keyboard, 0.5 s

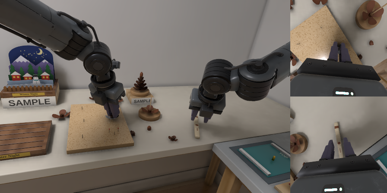R 217 303 550, 11 85 52, 98 0 -21, 32. L -77 312 548, 17 93 33, 90 0 -44, 12. Base. Camera 354, 4 41 91, 100 -10 0

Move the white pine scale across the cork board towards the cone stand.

R> a1 f30 w1 x3 L> f6 z7
